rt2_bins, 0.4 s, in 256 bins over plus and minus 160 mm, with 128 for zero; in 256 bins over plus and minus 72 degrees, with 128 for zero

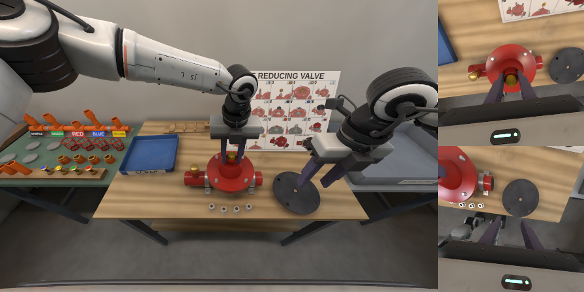R 346 -261 197, 0 0 -100, 0 -100 0, 56. L 448 -42 166, 0 0 -100, 0 -100 0, 38. Base. Head 0 48. Camera 149 0 564, 67 0 -74, 0 -100 0

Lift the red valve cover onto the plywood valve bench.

0 128 128 128 128 128 128 143 128 128 152 128 128 128 200 128 128 128 128 128
